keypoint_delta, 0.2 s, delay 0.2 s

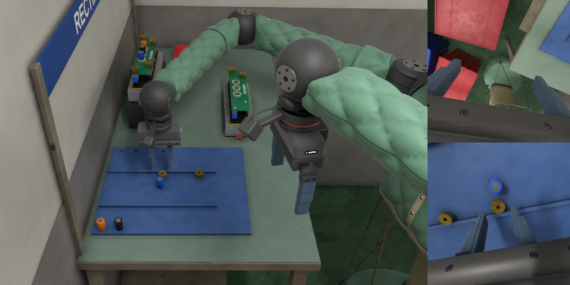R -131 810 966, 0 100 0, -100 0 -3, 36. L 134 508 559, 0 100 0, -21 0 98, 110. Base. Camera 876, 1 61 79, 100 -2 0

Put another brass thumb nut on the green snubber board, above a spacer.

R501520500500500499500500499 L500500500 B500500500
